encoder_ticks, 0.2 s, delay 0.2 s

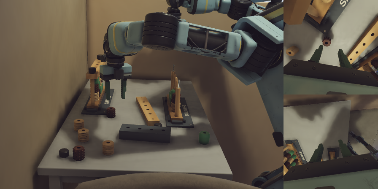R joints 138 3 -100 55 -70 93 -89, 606 -20 221, 0 1 -100, -65 -76 -1, 50. L joints -32 120 50 92 104 -75 0, 524 431 85, -1 0 -100, -42 -91 1, 50. Torso joints 368. Base. Camera -374 1301 504, 63 -71 -31, -74 -67 3
3621,2084,912,2672,1252,3109,1036,50,1682,3411,2614,3090,3229,1193,2046,50,368,0,0,2048

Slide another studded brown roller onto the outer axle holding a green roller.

3621,2083,912,2672,1253,3109,1036,50,1647,3422,2608,3042,3231,1225,2008,50,368,0,0,2048
